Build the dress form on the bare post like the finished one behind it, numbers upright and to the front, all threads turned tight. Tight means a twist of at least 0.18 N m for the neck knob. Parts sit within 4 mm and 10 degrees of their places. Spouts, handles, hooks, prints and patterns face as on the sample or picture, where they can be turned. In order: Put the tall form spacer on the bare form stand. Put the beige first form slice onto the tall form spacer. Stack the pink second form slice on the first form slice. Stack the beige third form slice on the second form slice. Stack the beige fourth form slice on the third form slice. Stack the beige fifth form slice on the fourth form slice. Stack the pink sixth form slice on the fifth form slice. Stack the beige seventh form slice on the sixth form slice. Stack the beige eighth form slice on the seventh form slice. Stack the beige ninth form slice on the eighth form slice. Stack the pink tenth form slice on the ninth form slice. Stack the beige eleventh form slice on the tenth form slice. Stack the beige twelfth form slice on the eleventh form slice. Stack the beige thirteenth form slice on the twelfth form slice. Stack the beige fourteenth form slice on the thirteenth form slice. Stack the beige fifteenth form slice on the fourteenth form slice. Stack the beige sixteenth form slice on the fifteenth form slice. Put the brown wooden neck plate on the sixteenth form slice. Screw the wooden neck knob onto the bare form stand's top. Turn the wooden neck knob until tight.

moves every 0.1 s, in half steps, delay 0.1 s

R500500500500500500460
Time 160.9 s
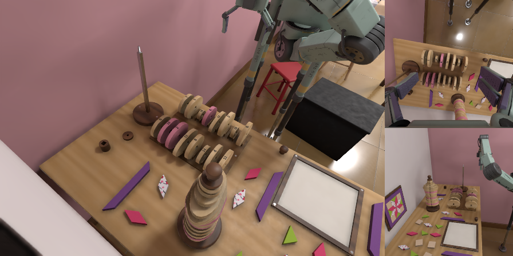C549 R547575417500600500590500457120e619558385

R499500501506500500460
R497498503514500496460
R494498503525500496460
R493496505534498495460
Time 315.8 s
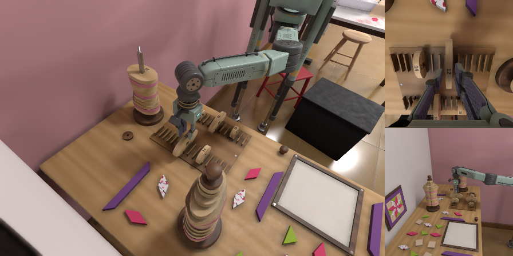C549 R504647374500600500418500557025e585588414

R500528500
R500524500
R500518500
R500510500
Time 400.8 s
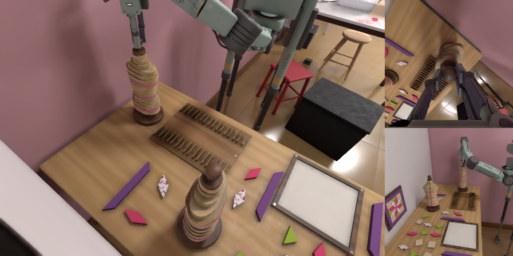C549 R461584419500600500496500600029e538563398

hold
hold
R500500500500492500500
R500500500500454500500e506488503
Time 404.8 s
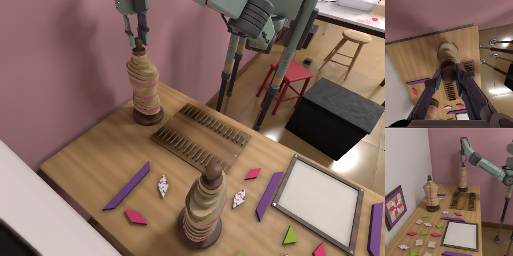C549 R460584419500600500573500569029e543553401

R500500500500590500500
R500500500500612500500e487526491
R501500501500616500500
R501500501500618500500e488524492
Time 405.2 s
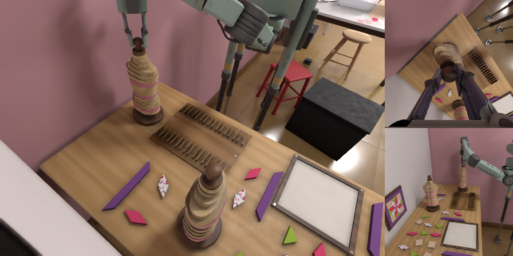C549 R460584419500600500599500514029e541557400

R501500501500616500500
R501500501500620500500e489522495
R501500501501620499500e494514497
R501500501501618499500e499506499
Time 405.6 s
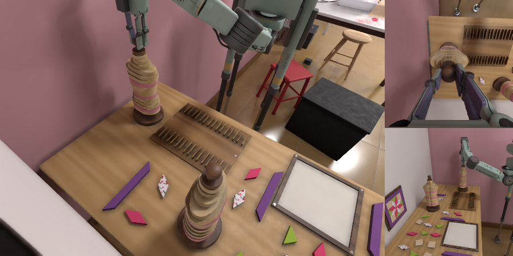C549 R460584419500600500577500437029e539562398

R503500500501620499500e499502499
R503500500500620500500e501502499
R503500500500620500500e500500500
R503500500501620499500e500500500
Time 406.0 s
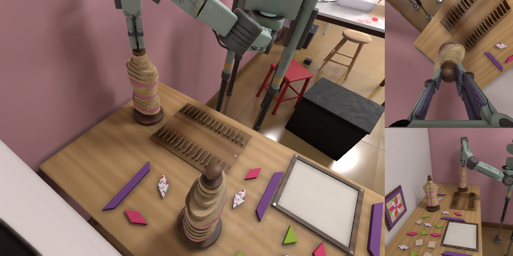C549 R460584419500600500505500400029e538563398

R503500500500618500500e500498500
R501500499500616500500e500500500
R501500499500618500500e500500500
R501500499500620500500e500498500
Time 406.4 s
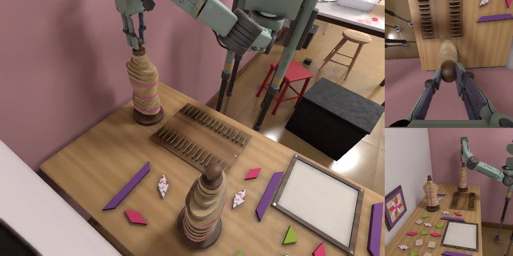C549 R460584419500600500429500429029e538563398

R501500499500618500500e500498500
R501500499500618500500e500498500
R501500499500618500500e500500500
R501500499500618500500e500500500
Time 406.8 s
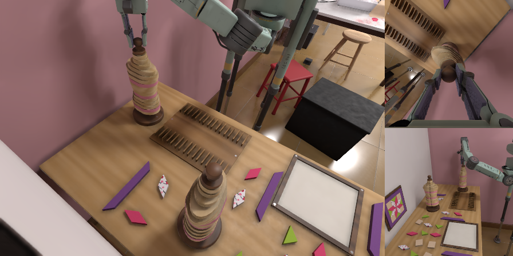C549 R460584419500600500400500505029e538563398

R501500499500620500500e500500500
R501500499500618500500e500498500
R500500500500618500500e500500500
R500502500500620500500e500500500
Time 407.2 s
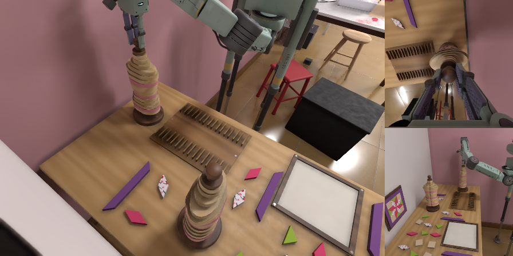C549 R461584419500600500437500578029e538563398

R500502500500610500500e500500500
R500500500500572500500
R500500500500528500500
hold
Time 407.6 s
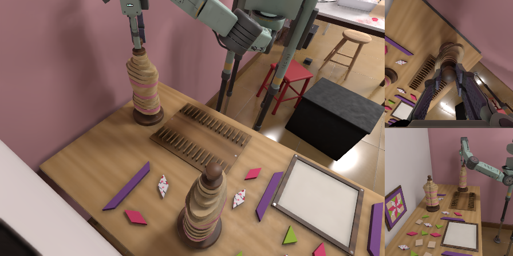C549 R461584419500600500495500600029e538563398

hold
R500500500500500500510
R500500500500500500509
hold
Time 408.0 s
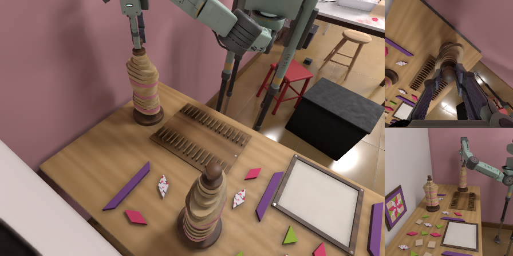C549 R461584419500600500495500600033e538564398

hold
R500500500500492500500
R500500500500454500500e507490501
R500500500500412500500
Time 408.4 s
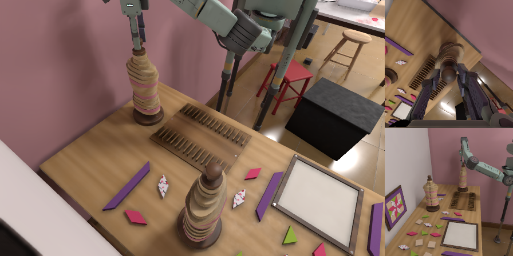C549 R461584419500600500491500600038e538564398

R500500500500386500500e513474507
R500500500500382500500
R500500500500382500500e516470509
R500500500500382500500
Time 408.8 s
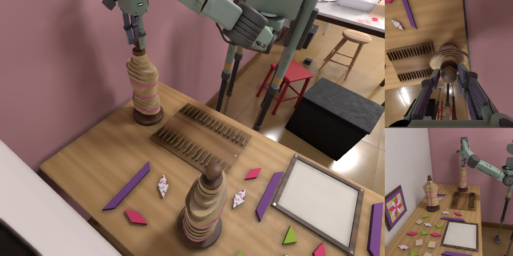C549 R461584419500600500423500564038e541559399

R500500500500382500500e516468512
R500500500500380500500e509482505
R500498500500382500500
R500500500500382500500e501496501
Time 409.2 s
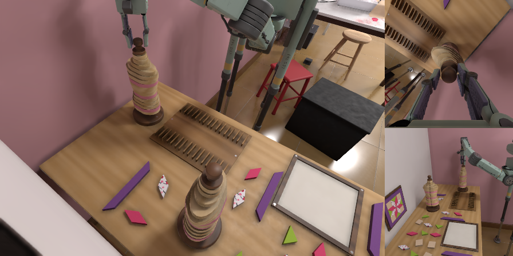C549 R461584419500600500401500486038e543554401

R500500500500382500500e500502500
R500500500500384500500
R500500500500384500500e496504499
R500500500500382500500
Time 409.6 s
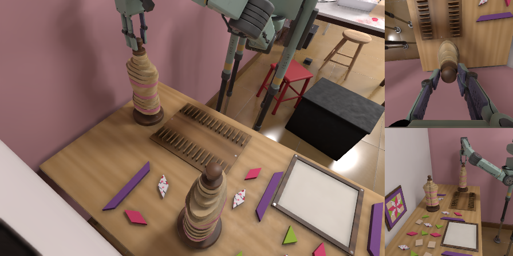C549 R460584419500600500444500417038e544553401

R500500500500382500500e497506497
R500500500500380500500
R500500500500382500500e499502499
R500500500500380500500
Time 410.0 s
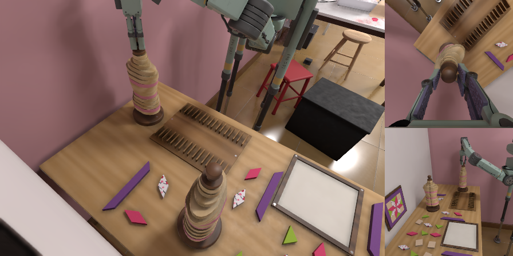C549 R460584419500600500523500403038e543554401

R500500500500382500500e497504500
R500500500500382500500
R500500500500380500500e497508497
R500500500500382500500
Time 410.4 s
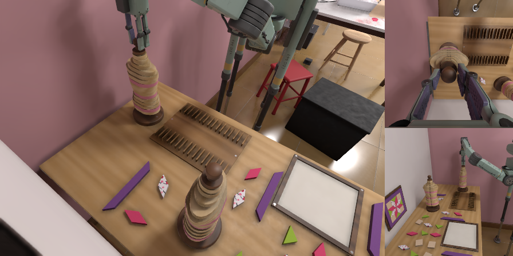C549 R460584419500600500588500452038e543554401

R500500500500382500500e499502499
R500500500500382500500
R500500500500384500500
R500500500500388500500e503500500
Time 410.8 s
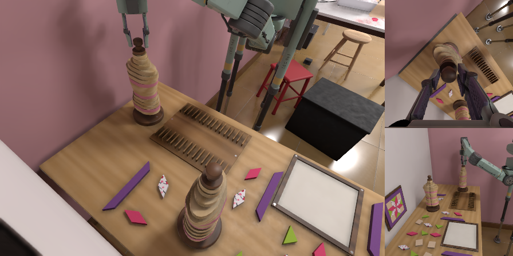C549 R460584419500600500594500534038e543553401

R500500500500428500500
hold
R500500500500496500500
R500498500500500500480
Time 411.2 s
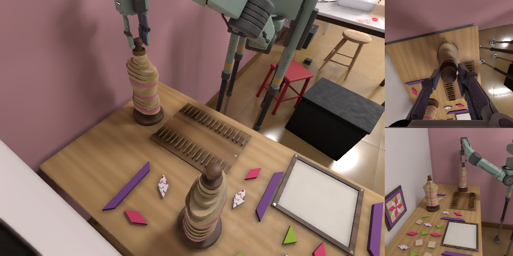C549 R460584419500600500572500569038e544553402

hold
hold
hold
hold
